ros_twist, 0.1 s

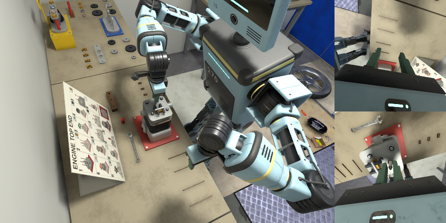R 421 -20 236, -1 0 -100, -10 -99 0, 16. L 401 330 278, 0 0 -100, 100 1 0, 50. Base. Camera 653 502 920, -30 -51 -81, -91 40 8

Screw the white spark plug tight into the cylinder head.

right_twist: {linear: {x: 0.003, y: 0.002, z: -0.004}, angular: {x: -0.03, y: 0.01, z: 2.15}}
right_gripper: {position: 0.016}
left_twist: {linear: {x: 0.000, y: 0.000, z: 0.000}, angular: {x: 0.00, y: 0.00, z: 0.00}}
left_gripper: {position: 0.050}
cmd_vel: {linear: {x: 0.000, y: 0.000}, angular: {z: 0.00}}
